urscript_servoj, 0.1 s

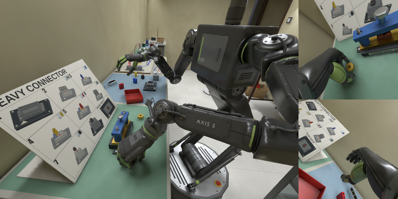R joints 3 25 4 138 -164 67 -172, 472 -261 164, 59 -4 -81, 81 13 58, 51, tips 15 14 124, 21 80 126, 4 80 125, -12 81 122, -27 83 110. L joints 60 55 -77 106 38 -63 63, 520 241 15, 0 -1 -100, -100 -3 0, 27, tips 15 -18 124, 15 -74 125, 7 -44 68, -10 -43 60, -21 -40 55. Torso joints 387. Base. Camera 552 530 427, -26 -82 -51, -96 28 2
servoj([0.0563, 0.4293, 0.0748, 2.4149, -2.8597, 1.1737, -3.0038]) # right
rq_move(118) # right
set_thumb([0.015, 0.014, 0.124]) # right
set_index([0.021, 0.080, 0.126]) # right
set_middle([0.004, 0.080, 0.125]) # right
set_ring([-0.012, 0.081, 0.122]) # right
set_little([-0.027, 0.083, 0.110]) # right
servoj([1.0548, 0.9540, -1.3503, 1.8531, 0.6640, -1.0934, 1.0942]) # left
rq_move(185) # left
set_thumb([0.015, -0.018, 0.124]) # left
set_index([0.015, -0.074, 0.125]) # left
set_middle([0.007, -0.044, 0.068]) # left
set_ring([-0.010, -0.043, 0.060]) # left
set_little([-0.021, -0.040, 0.055]) # left
set_torso([0.387])
set_base([0.000, 0.000, 0.0000])

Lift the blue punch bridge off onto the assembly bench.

servoj([0.0568, 0.4297, 0.0746, 2.4147, -2.8595, 1.1749, -3.0036]) # right
rq_move(117) # right
set_thumb([0.015, 0.013, 0.124]) # right
set_middle([0.004, 0.081, 0.125]) # right
rq_move(187) # left
set_middle([0.007, -0.043, 0.073]) # left
set_ring([-0.010, -0.040, 0.064]) # left
set_little([-0.021, -0.040, 0.057]) # left
set_base([0.000, 0.000, 0.0005])
